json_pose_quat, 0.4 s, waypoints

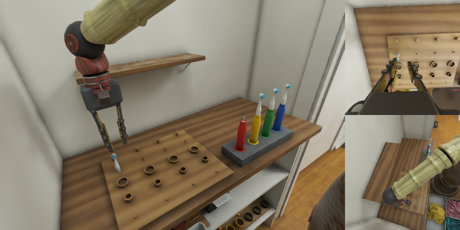R 658 392 138, -2 -1 -100, -18 -98 2, 31. Base. Camera 220 510 432, 70 -54 -47, -64 -76 -7
{"arm": {"position": [0.658, 0.392, 0.138], "rotation": [0.007, 0.996, -0.092, -0.008], "gripper": 0.031}, "base": [0.000, 0.000, 0.000]}

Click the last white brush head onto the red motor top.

{"arm": {"position": [0.669, 0.409, 0.119], "rotation": [0.002, 0.996, -0.093, -0.004]}}
